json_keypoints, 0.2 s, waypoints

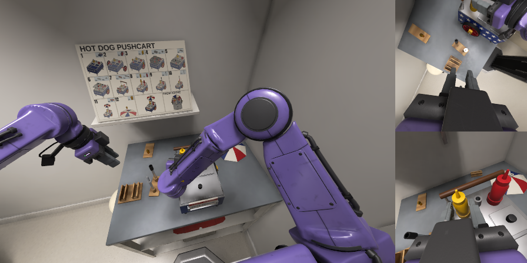R 516 -26 197, 84 -22 -50, -26 -97 0, 39. L 462 219 321, 8 -26 -96, -95 -32 0, 26. Base. Head -12 43. Camera 131 -17 715, 72 -15 -68, -21 -98 0
{"right": {"points": [415.4, 1.3, 256.9, 523.6, 2.6, 197.4, 508.5, -54.0, 197.5]}, "left": {"points": [452.0, 249.6, 436.7, 440.5, 211.2, 321.3, 483.7, 226.0, 321.1]}, "base": [0.0, 0.0, 0.000], "head": [-0.209, 0.751]}

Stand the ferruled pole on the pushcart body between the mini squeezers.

{"right": {"points": [400.1, 8.3, 288.9, 507.7, 16.5, 226.8, 492.3, -48.3, 227.3]}, "left": {"points": [455.7, 268.5, 435.1, 441.4, 240.7, 317.1, 484.5, 255.5, 317.1]}}
